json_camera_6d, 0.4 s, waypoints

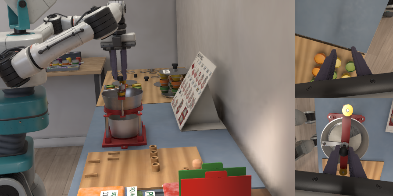R -104 -82 1581, 4 97 26, 100 -3 -6, 23. L -142 -124 2029, 5 97 26, -89 16 -43, 40. Base. Camera 571, -4 -97 -26
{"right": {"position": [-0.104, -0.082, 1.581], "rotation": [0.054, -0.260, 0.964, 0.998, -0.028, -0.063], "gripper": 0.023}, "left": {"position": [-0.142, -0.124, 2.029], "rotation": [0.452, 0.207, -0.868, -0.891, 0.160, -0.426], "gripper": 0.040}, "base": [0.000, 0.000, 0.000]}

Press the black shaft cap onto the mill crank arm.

{"right": {"position": [-0.102, -0.077, 1.590], "rotation": [0.055, -0.261, 0.964, 0.998, -0.028, -0.064], "gripper": 0.000}, "left": {"position": [-0.142, -0.124, 2.029], "rotation": [0.452, 0.207, -0.868, -0.891, 0.161, -0.426], "gripper": 0.040}, "base": [0.000, 0.000, 0.000]}
